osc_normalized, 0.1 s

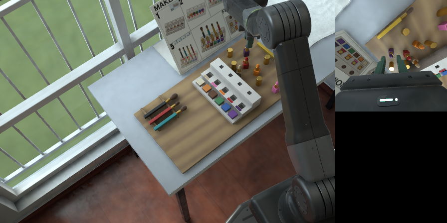R 685 -175 97, 0 0 -100, -94 34 0, 31. Base. Camera -56 379 1251, 46 -12 -88, -42 -90 -10

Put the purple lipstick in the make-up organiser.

[0.003, 0.011, -0.006, 0.001, 0.002, 0.028, 0.44, 0.000, 0.000, 0.000]
